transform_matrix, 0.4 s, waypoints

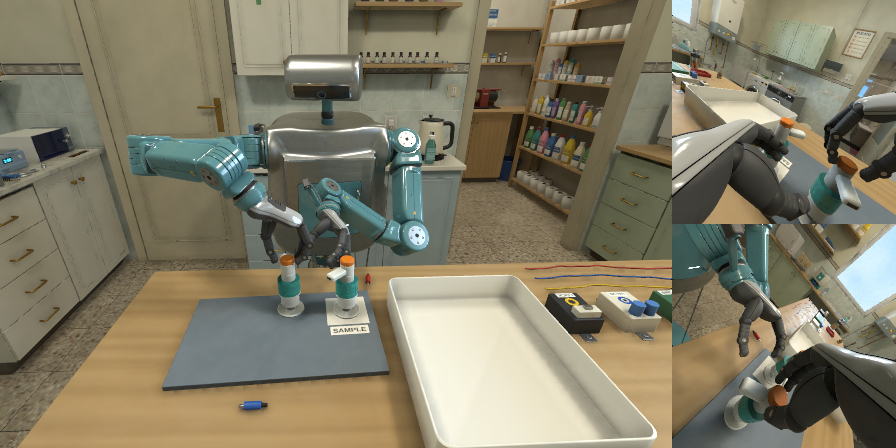R 520 -136 150, 7 -2 -100, 0 100 -2, 33, tips 15 24 125, 24 71 125, 5 72 125. L 464 -65 112, 68 -59 -44, -66 -75 0, 62, tips 15 -8 125, 21 -85 125, 4 -86 125. Camera 1135 -111 518, -89 12 -44, 13 99 0
right matrix: -0.998 0.001 0.070 0.520 -0.001 1.000 -0.021 -0.136 -0.070 -0.021 -0.997 0.150; gripper: 0.033; thumb: 0.015 0.024 0.125; index: 0.024 0.071 0.125; middle: 0.005 0.072 0.125
left matrix: 0.330 -0.658 0.677 0.464 -0.293 -0.753 -0.590 -0.065 0.898 -0.003 -0.441 0.112; gripper: 0.062; thumb: 0.015 -0.008 0.125; index: 0.021 -0.085 0.125; middle: 0.004 -0.086 0.125

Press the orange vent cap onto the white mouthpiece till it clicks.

right matrix: -0.987 0.001 0.162 0.512 0.001 1.000 0.003 -0.147 -0.162 0.003 -0.987 0.187; gripper: 0.045; thumb: 0.015 0.017 0.125; index: 0.024 0.077 0.125; middle: 0.006 0.077 0.125
left matrix: 0.329 -0.657 0.678 0.464 -0.291 -0.753 -0.590 -0.065 0.898 -0.003 -0.439 0.112
